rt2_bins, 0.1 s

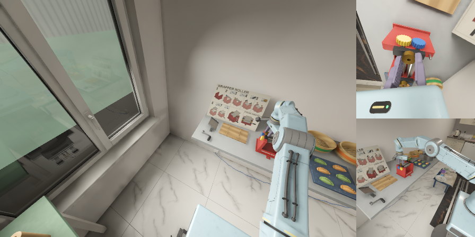R 772 -32 146, 0 0 -100, 90 43 0, 27. Base. Camera 12 226 749, 64 37 -67, 50 -87 0

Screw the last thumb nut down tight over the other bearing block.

0 128 126 128 128 129 87 177 128 128 128
